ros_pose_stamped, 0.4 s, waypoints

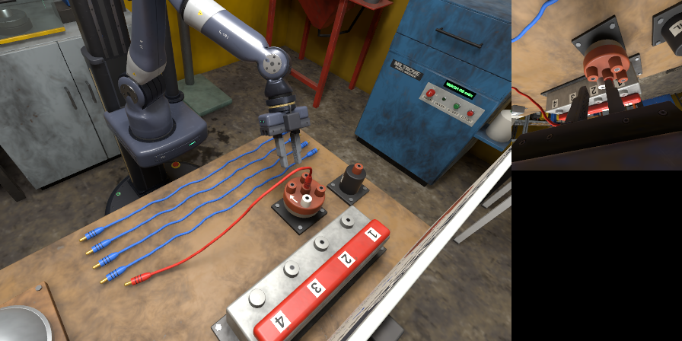R 596 119 154, 57 -17 -80, 24 97 -4, 28. Base. Camera 886 -295 661, -47 48 -74, 66 75 7
pose: {position: {x: 0.5957, y: 0.1195, z: 0.1539}, orientation: {x: 0.110, y: 0.943, z: -0.056, w: 0.310}}
gripper: {position: 0.0282}
base: {forward: 0.0000, left: 0.0000, turn_left: 0.000}

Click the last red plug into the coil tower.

pose: {position: {x: 0.5682, y: 0.0664, z: 0.1625}, orientation: {x: -0.029, y: 0.932, z: -0.230, w: 0.280}}
base: {forward: -0.0001, left: 0.0000, turn_left: 0.000}
